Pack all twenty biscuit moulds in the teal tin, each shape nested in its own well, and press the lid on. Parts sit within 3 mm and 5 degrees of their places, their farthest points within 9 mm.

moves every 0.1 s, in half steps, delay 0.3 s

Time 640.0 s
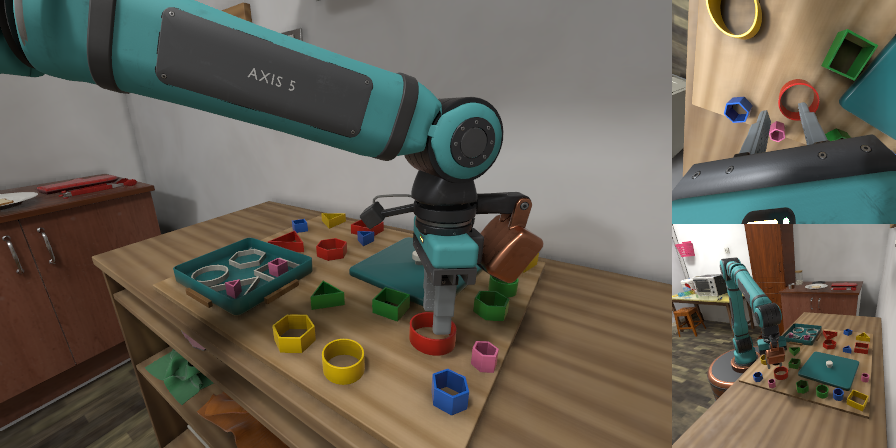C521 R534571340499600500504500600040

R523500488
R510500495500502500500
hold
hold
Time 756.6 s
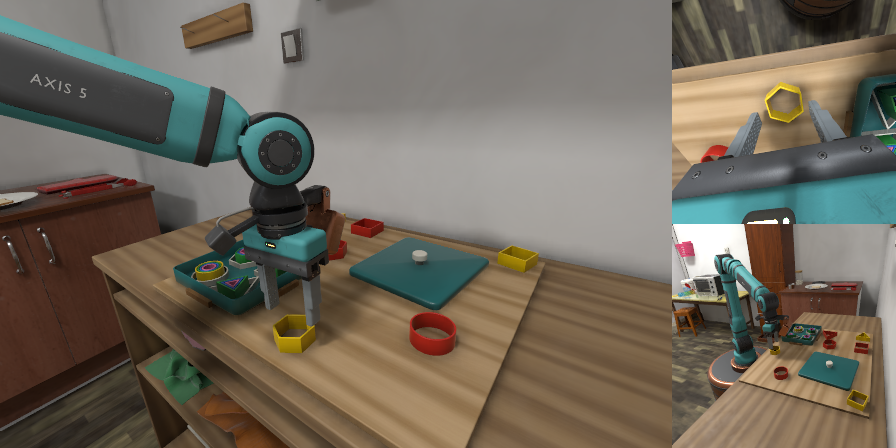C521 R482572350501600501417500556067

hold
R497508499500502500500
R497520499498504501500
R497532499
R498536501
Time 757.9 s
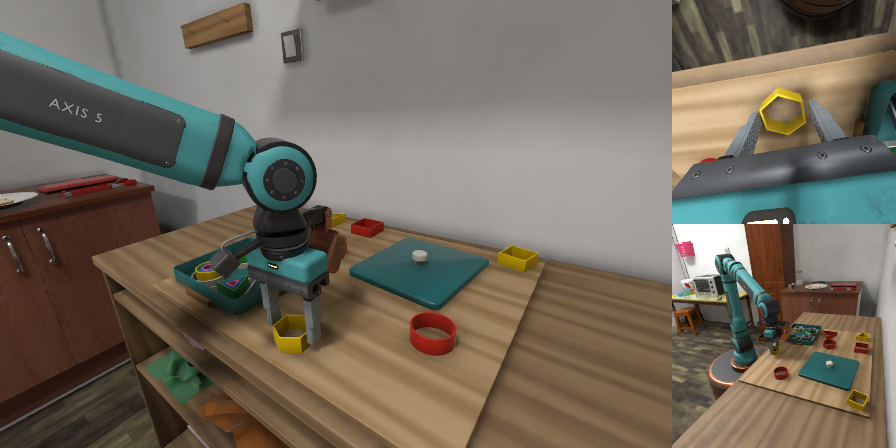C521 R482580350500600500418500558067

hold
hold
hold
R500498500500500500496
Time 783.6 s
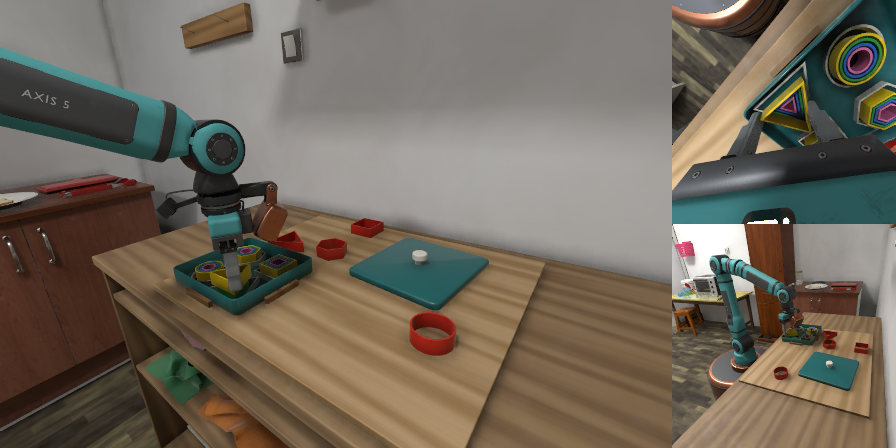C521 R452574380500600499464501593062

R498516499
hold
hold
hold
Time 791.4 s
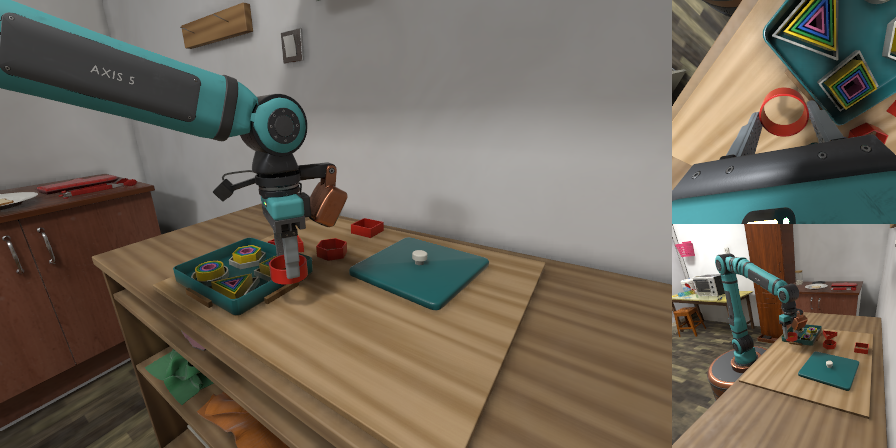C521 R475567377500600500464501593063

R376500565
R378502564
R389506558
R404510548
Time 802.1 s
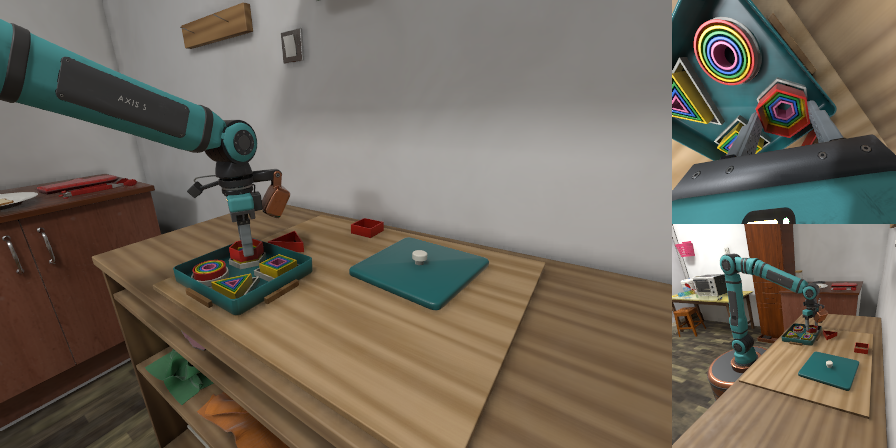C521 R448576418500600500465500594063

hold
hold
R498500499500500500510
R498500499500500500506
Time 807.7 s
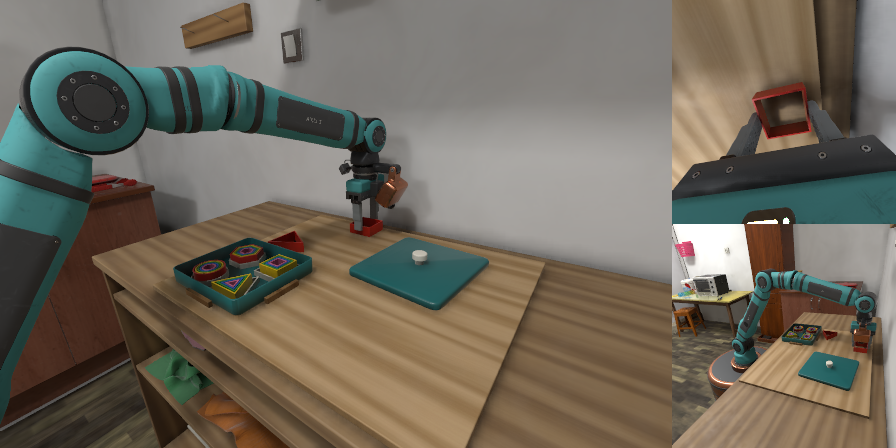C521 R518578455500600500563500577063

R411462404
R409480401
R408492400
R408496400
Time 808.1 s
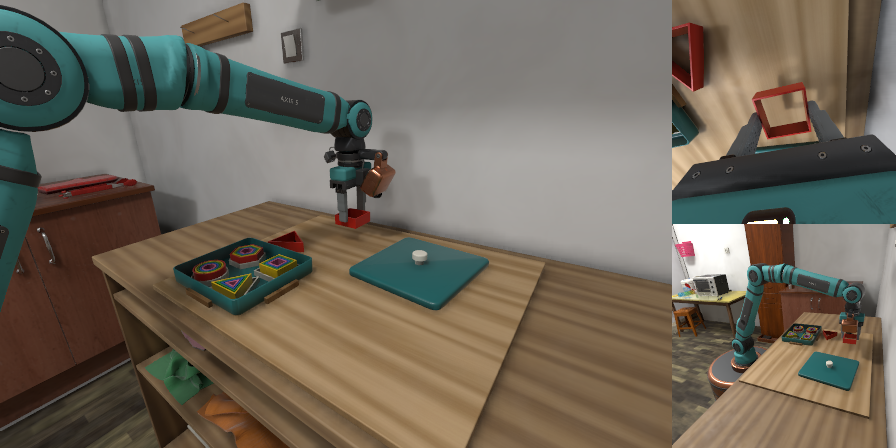C521 R507568444500600500563500577063

R406496398
R408498400
R408500400
R410502403
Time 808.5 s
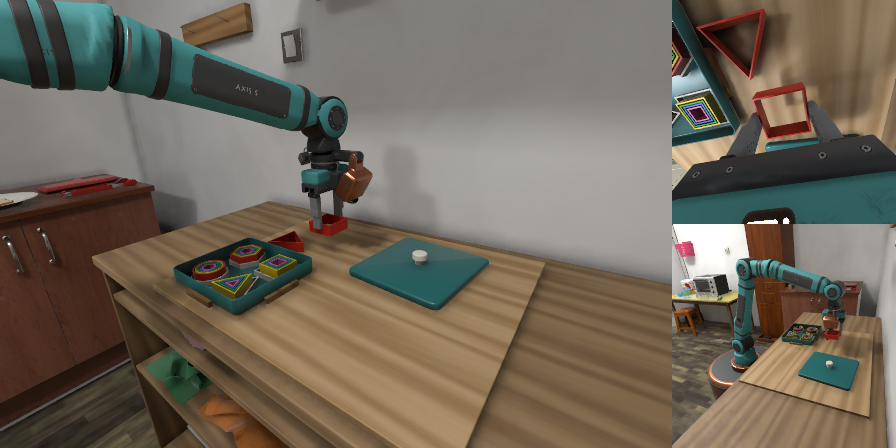C521 R492567427500600500563500577063

R417506411
R427510423
R446512443
R464514462
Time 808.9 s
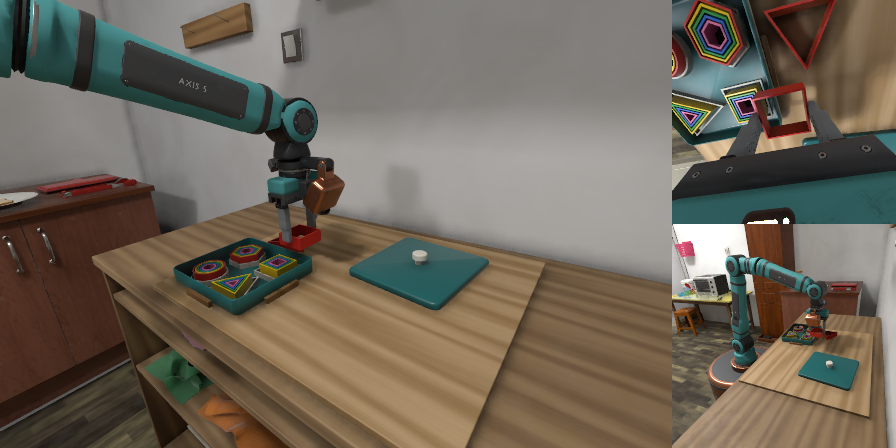C521 R477567411500600500563500577063

R481510480
R491508489
R496504495499498498500
hold
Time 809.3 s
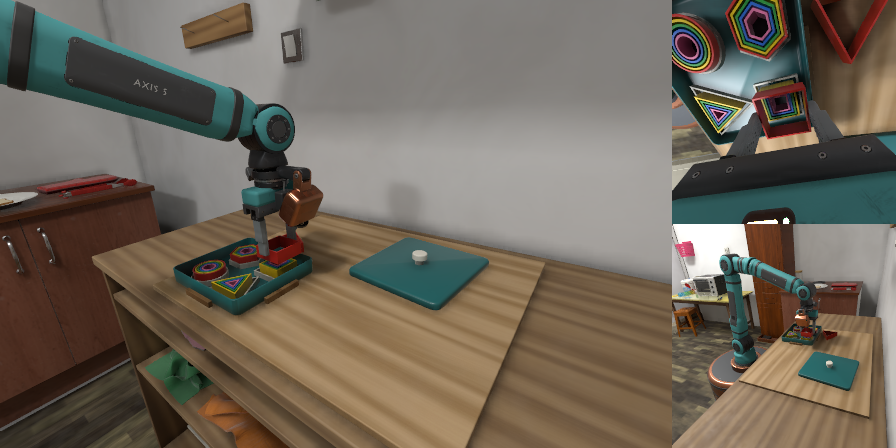C521 R469569402500600500563500577063

hold
R499496498500500500500
hold
hold
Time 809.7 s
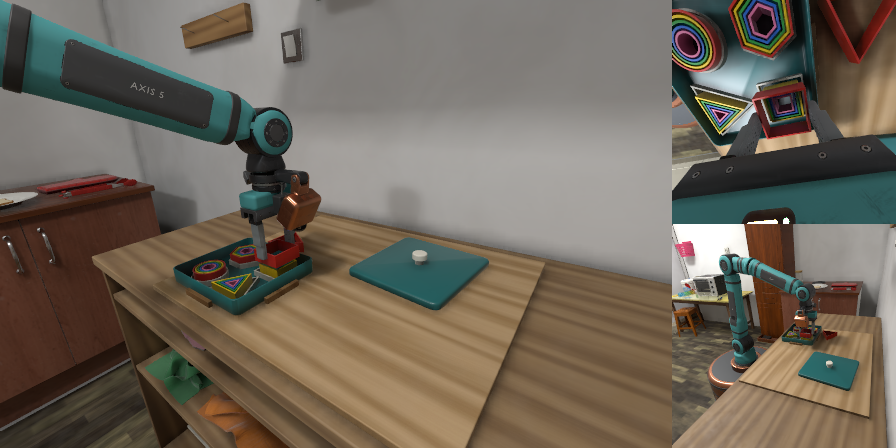C521 R468570401500600499563501578063

R498502501
R498506501
R497514500
R499518498
R499522498
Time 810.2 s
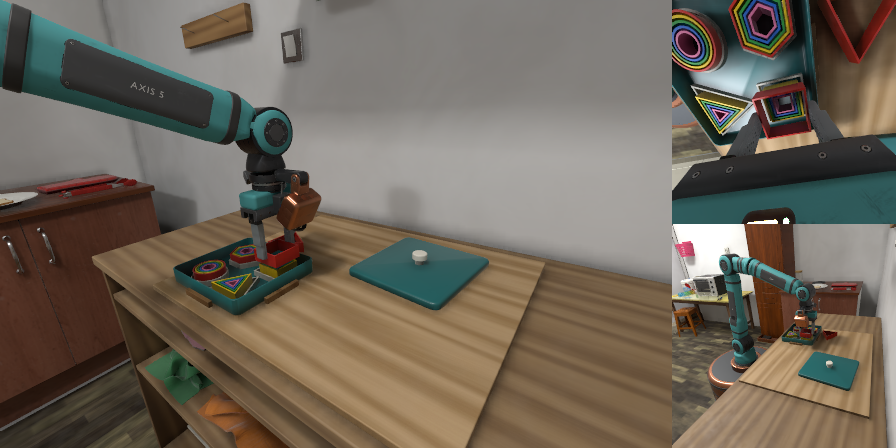C521 R468571401500600499563501578063

R499524498
R499524498
R499524498
R499520498
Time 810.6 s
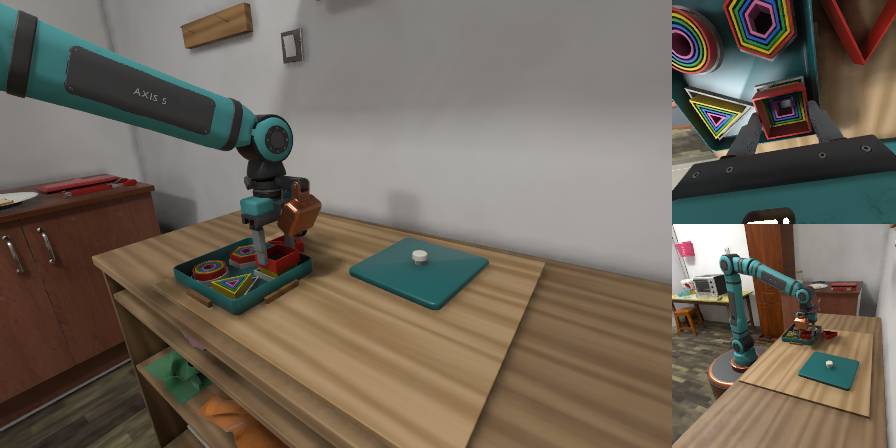C521 R468574401500600499563501578063

R499516498
hold
hold
R500500500
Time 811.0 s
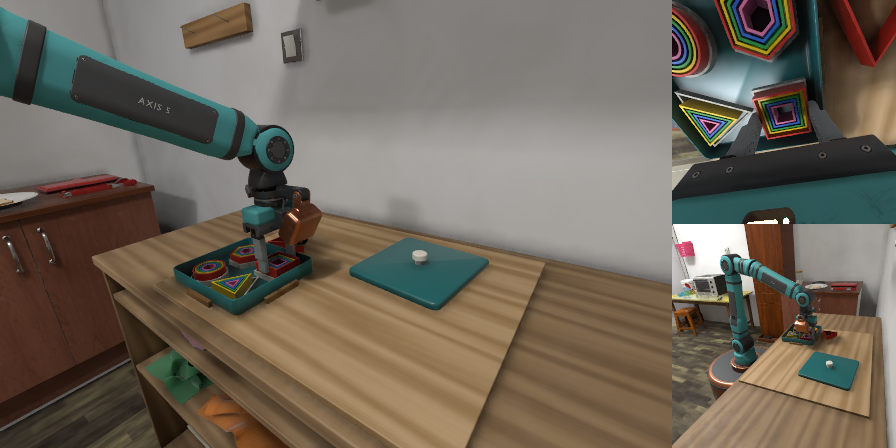C521 R468578401500600499563501578063

hold
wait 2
R497500500500500500510
R497500500500500500506
hold
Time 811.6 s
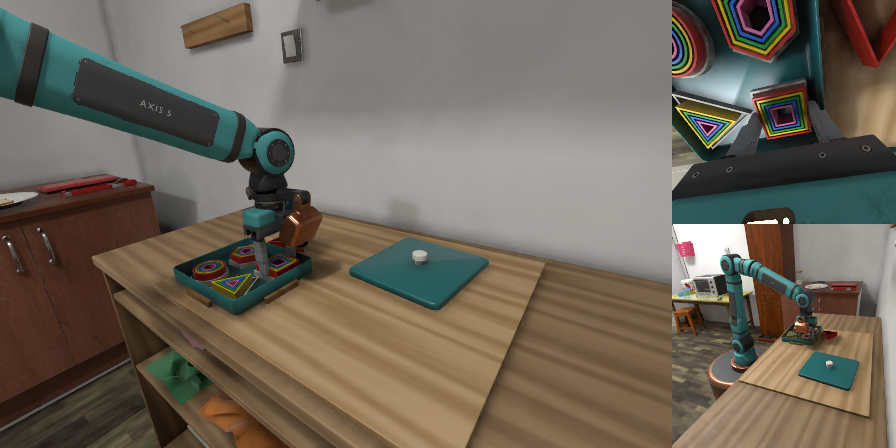C521 R468579401500600500563501578063

R499496498
hold
R499486498
R500474500
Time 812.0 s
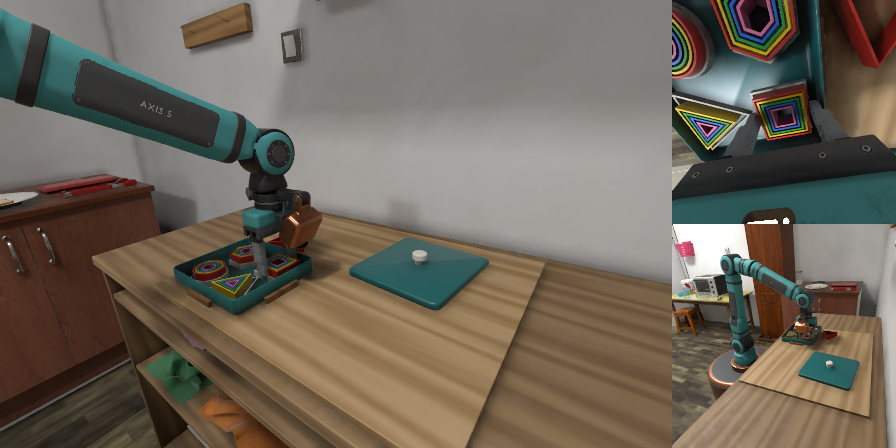C521 R468579401500600500563501578069

R500458500
R501452507500496500500
R500458523500490500500
R502470544500480500521
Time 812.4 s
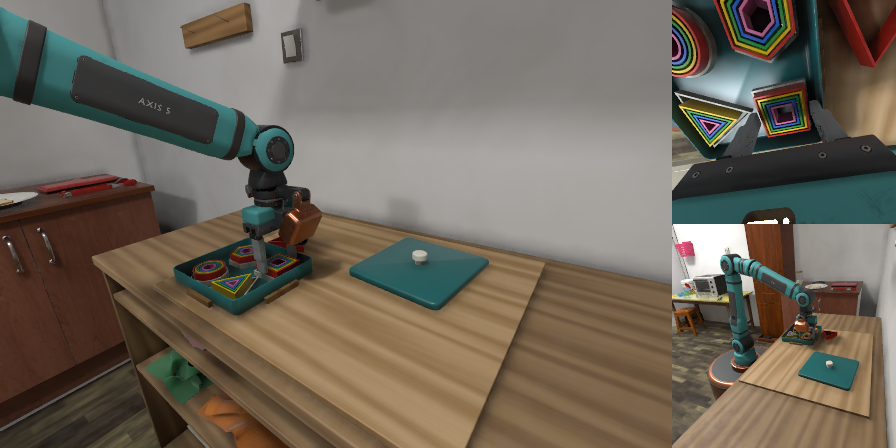C521 R468577401500600500563501578069

R505482575500470500500
R506492600500464500500
R506496621500460500500
R509500629503458501500
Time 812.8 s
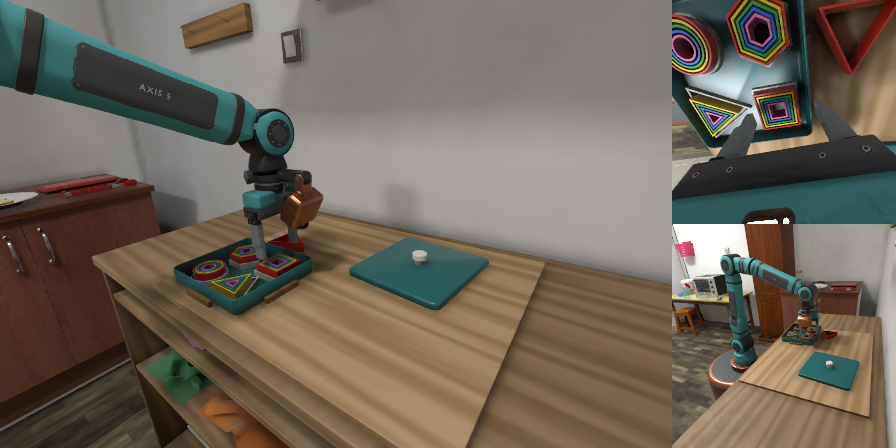C521 R468571406500600499557501582090

R507502622503458501500
R507504606503460501500
R505504577502470499500
R504504553502478499500
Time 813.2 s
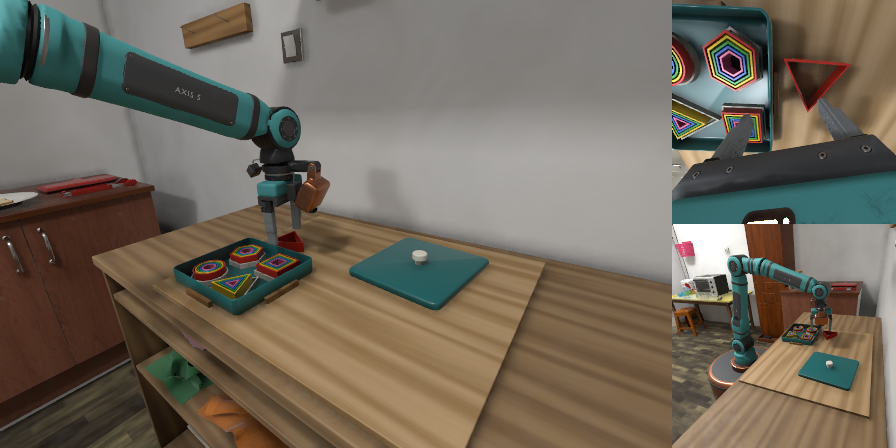C521 R470570425500600499537501593090

R501502527
R501500512
R498500502500498500500
hold
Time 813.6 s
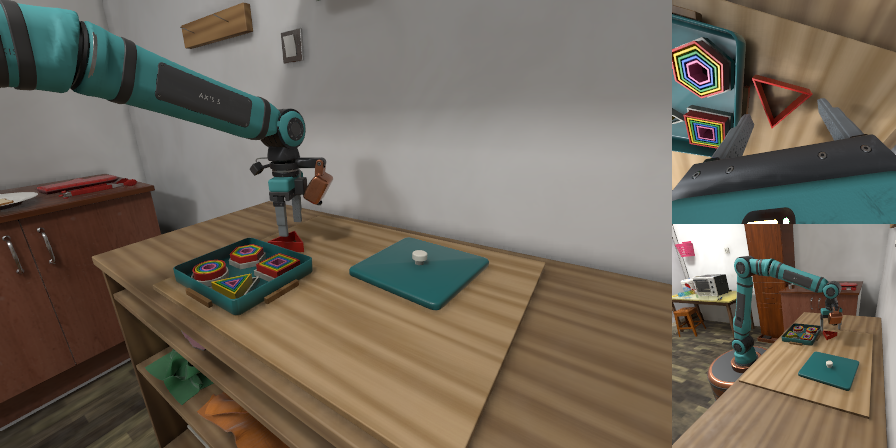C521 R471572438500600500521501598090

hold
hold
R500508498
R500520498502500500500
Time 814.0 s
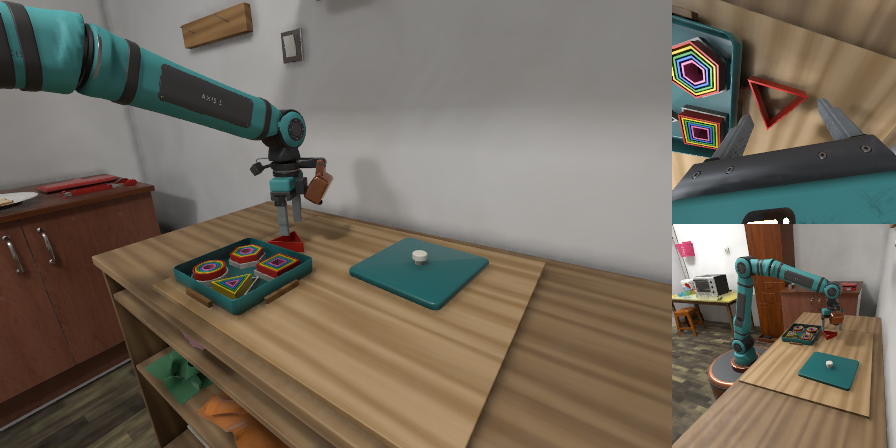C521 R471572439500600500519501598090

R500532498
R500536498
R500532498
R500524498
R500514498
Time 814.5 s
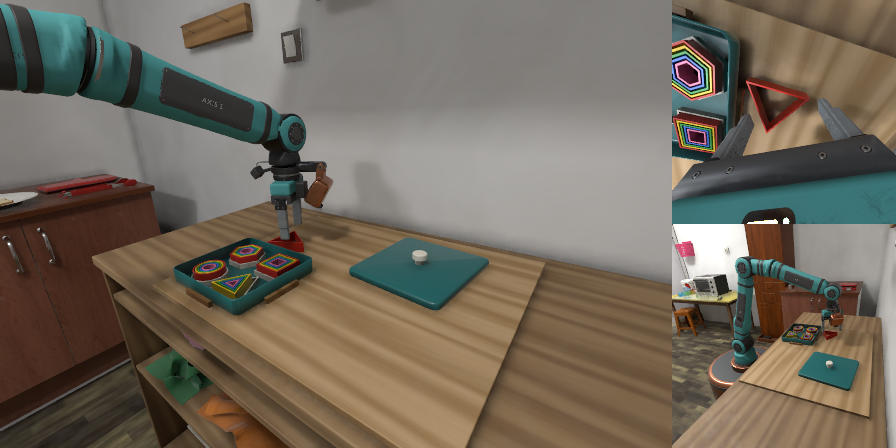C521 R471575439500600500519500598090

hold
hold
R500498498500500500482
hold
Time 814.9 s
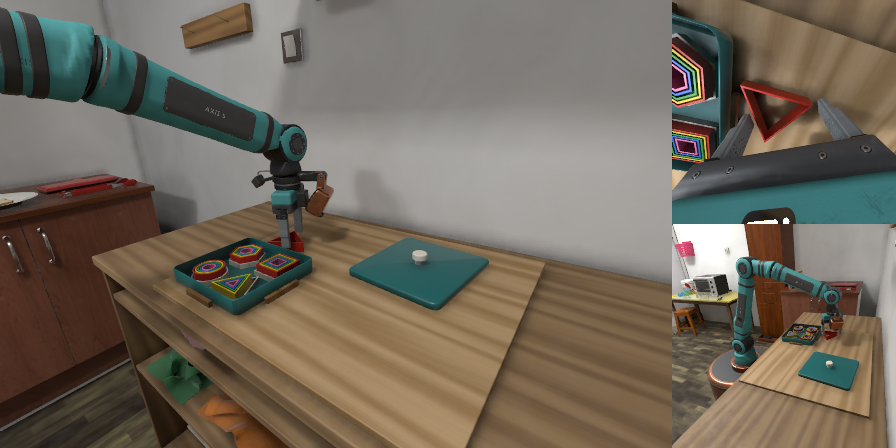C521 R471580439500600500519500598090

hold
hold
hold
R498498500500500500496
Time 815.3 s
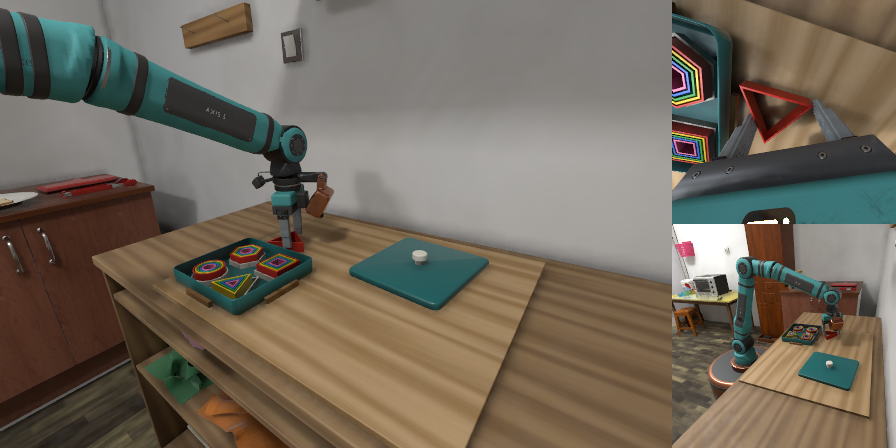C521 R471580439500600500519500598077

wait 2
R500484498
R500470498
R498450492500494500500
R495438487500488500500
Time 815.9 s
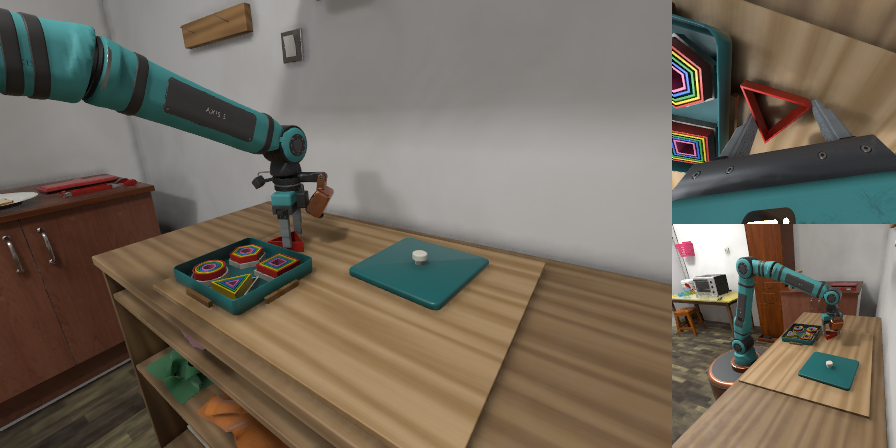C521 R471580439500600500519500598075

R490436478500476500500
R484442466500466500500
R480460454500458500500
R475478444500454500500
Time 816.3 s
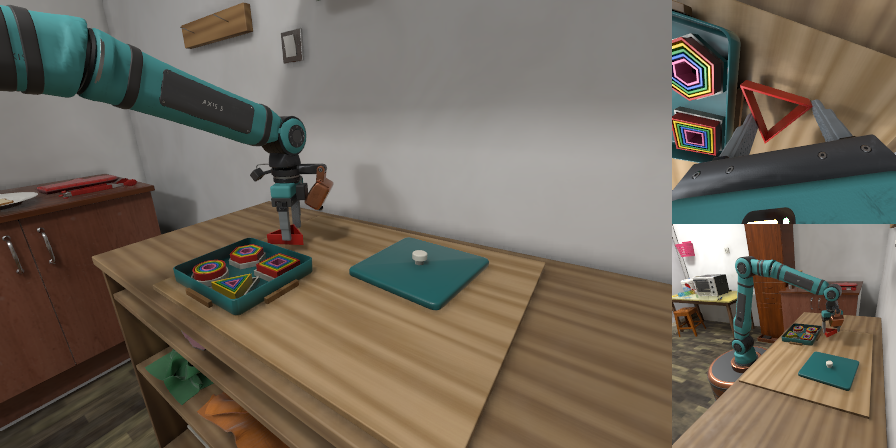C521 R471574439500600500516500599075

R475492438500454500500
R473496437500452500500
R473498436500452500500
R471498438500452500500
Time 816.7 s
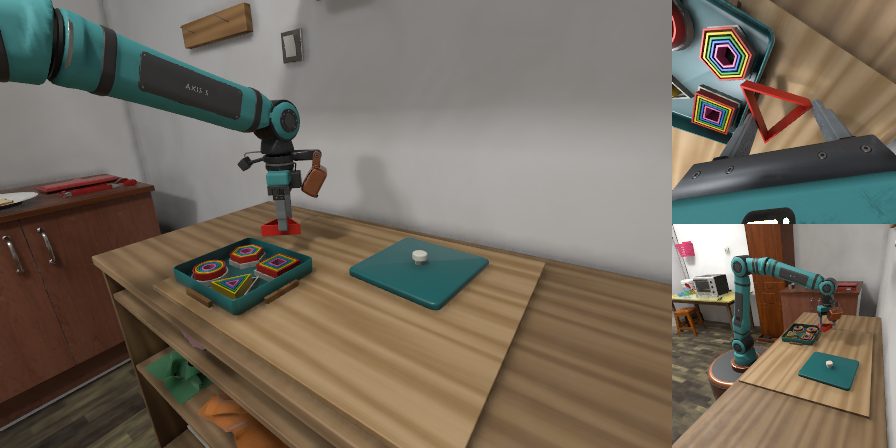C521 R468567432500600500495500600075

R471498437500452500500
R472498438500452500500
R472498436500452500500
R472498436500452500500
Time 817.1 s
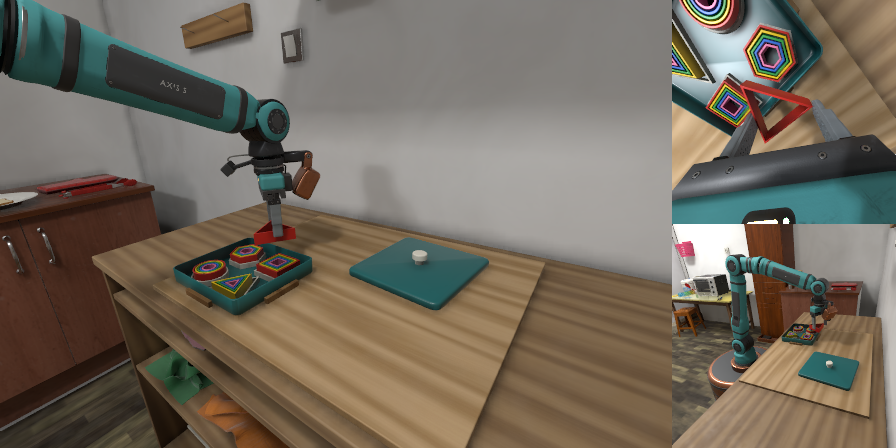C521 R463567422500600500468500595075

R473496435500452500500
R471496436500452500500
R472498436500452500500
R472498436500452500500
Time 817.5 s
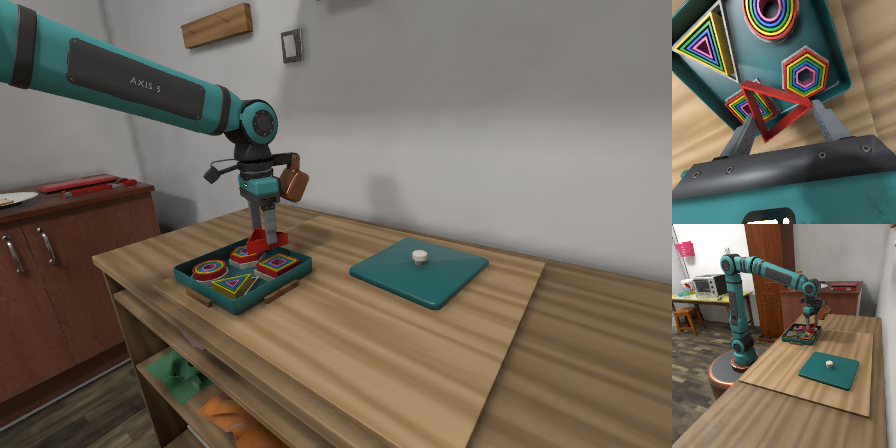C521 R459567412500600500443500582075

R472498436500452500500
R474498436500452500500
R472500436499452498500
R472502440499454498500
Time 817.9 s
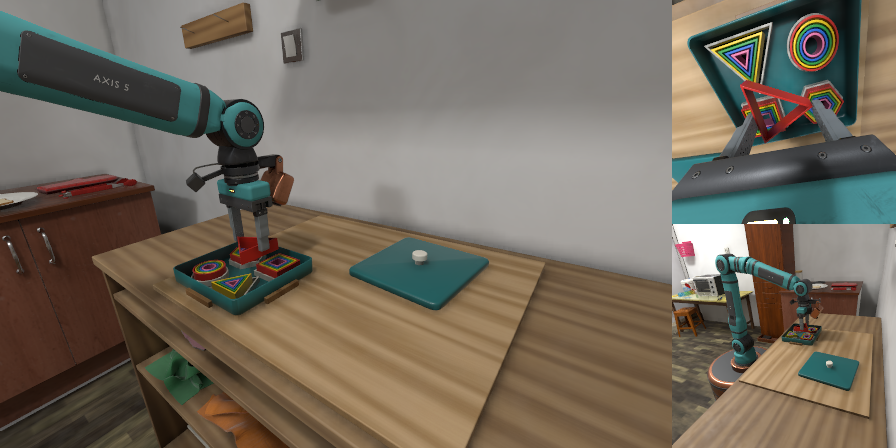C521 R454567402500600500423500563075

R476506445500454500500
R479510452500456500500
R485512463500464500500
R487514475500474500500
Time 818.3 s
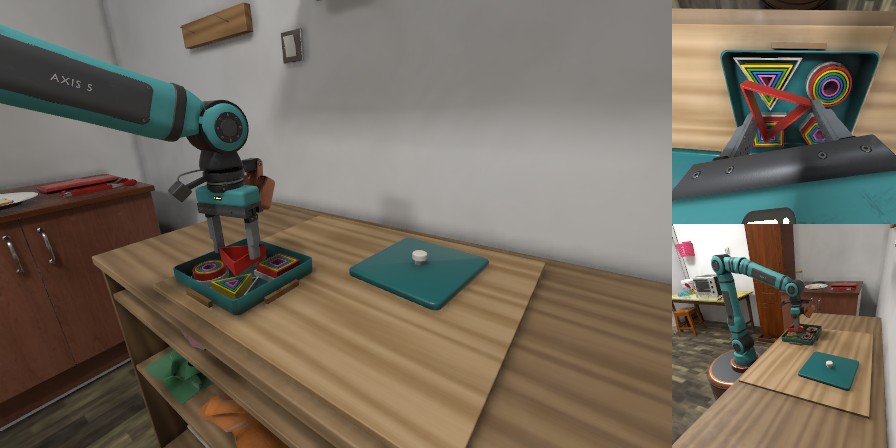C521 R450567391500600500408500540075

R493512485
R497508494
hold
hold
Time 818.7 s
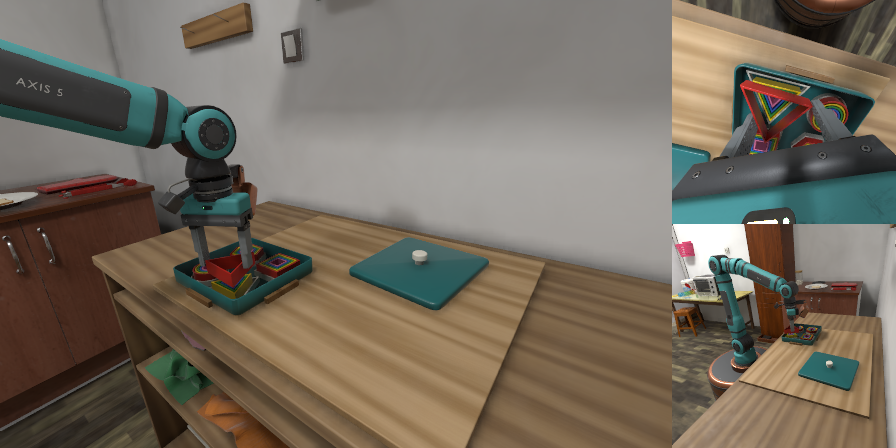C521 R447569385500600500402500519075

hold
R498504498500498498500
R500508498
R500514498
R500518500
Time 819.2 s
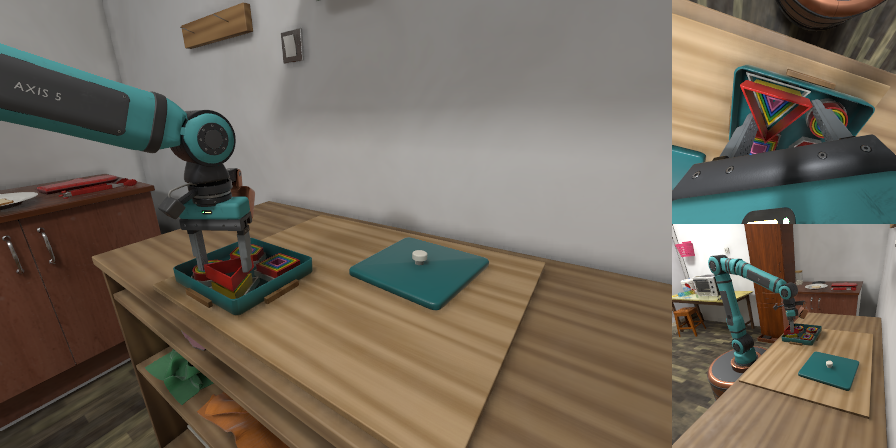C521 R447570384500600500401500516075

R498522500
R498524500
R498524498
R500524498
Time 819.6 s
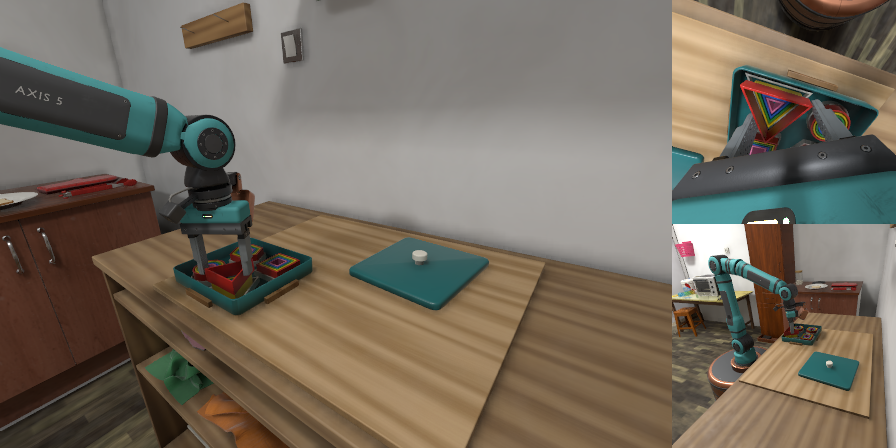C521 R447573384501600500401501516075

R500522498
R500518498
hold
hold
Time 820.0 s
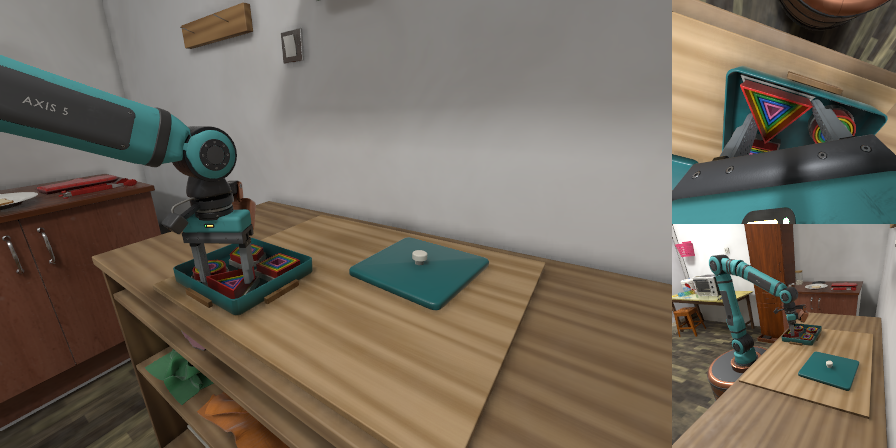C521 R447577384501600500401501516076

hold
R498500498500500500510
R498500500500500500506
hold
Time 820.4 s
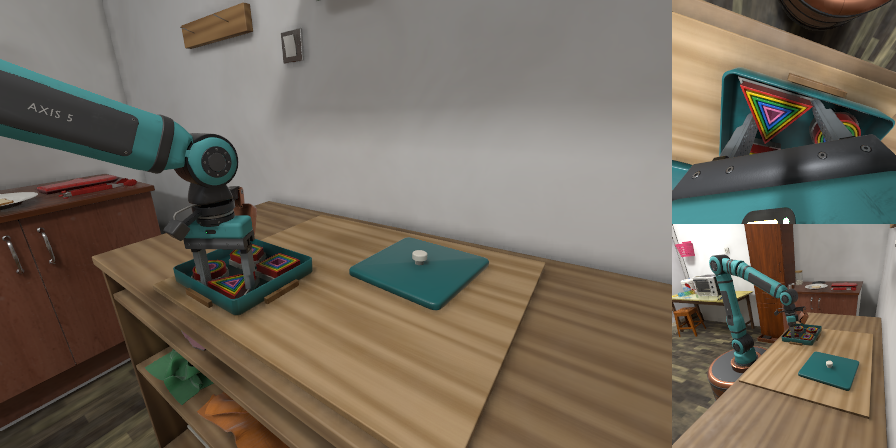C521 R447579384501600500401501516075

hold
R500492498
R500480498
R506466499
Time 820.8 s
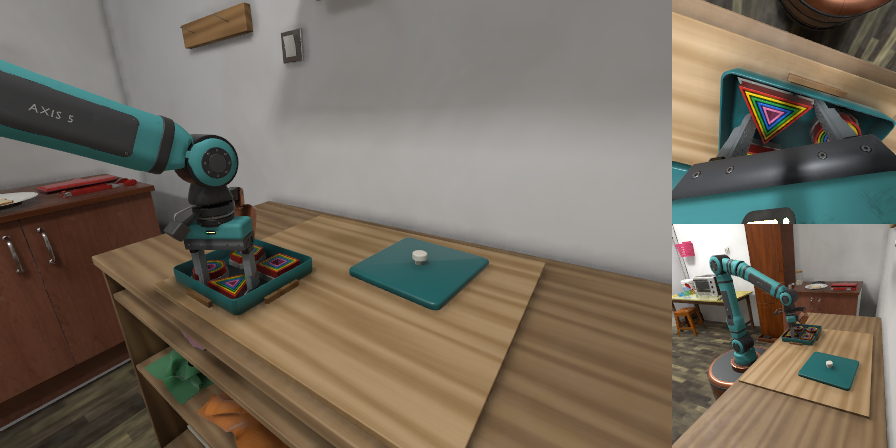C521 R447579384500600500401500516081

R514454502
R535454505
R560464509
R589476514500500500463
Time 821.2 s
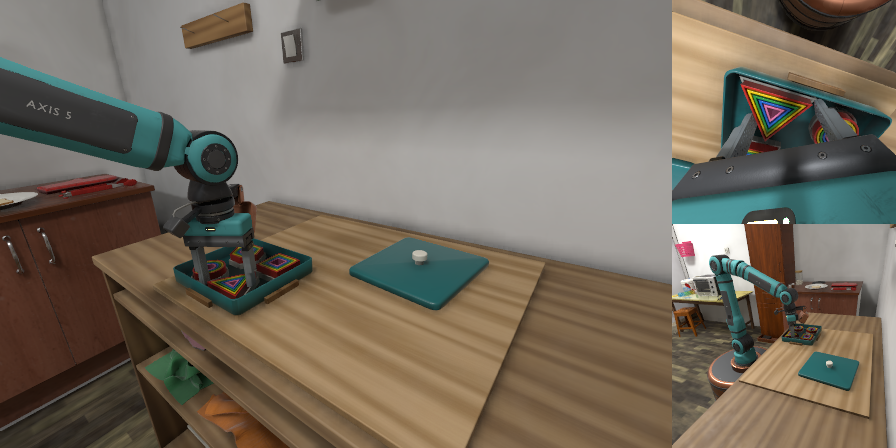C521 R447577384501600500401501516081

R615488520
R633496524
R641498524
R643498524
